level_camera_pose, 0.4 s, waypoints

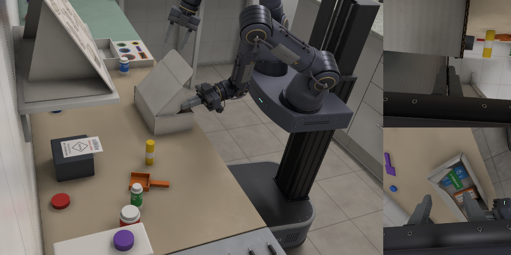R -2 570 1309, -28 95 -15, 96 28 -6, 53. L 50 718 1115, -88 23 -42, 43 1 -90, 2. Base. Camera 826, 6 59 81, 99 -11 0
R499643577472595485596528494053 L512679529412523458543501410002 B500500500

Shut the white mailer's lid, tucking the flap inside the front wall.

R500644554495600496594506533057 L512679529412522458543501410000
